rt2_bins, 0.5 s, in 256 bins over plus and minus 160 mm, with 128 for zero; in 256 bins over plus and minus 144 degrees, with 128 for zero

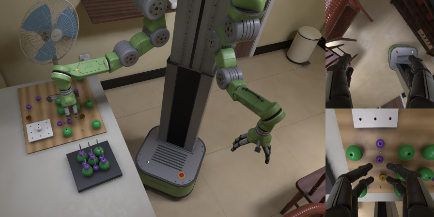R 417 -453 901, 0 0 -100, -69 -72 0, 30, tips 18 -23 147, 18 23 146, -18 23 146, -18 -23 146. L 333 411 987, 0 0 -100, 0 -100 0, 126, tips 18 74 147, 18 -74 147, -18 -74 147, -18 74 147. Base. Camera 1145 232 1993, -65 -19 -74, -37 93 8

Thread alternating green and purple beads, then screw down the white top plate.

0 128 128 92 128 128 128 196 128 129 128 128 127 128 128 128 128 128 129 128 128 128 128 128 128 128 0 128 128 128 128 128 128 128 128 128 128 128 128 128 128 128
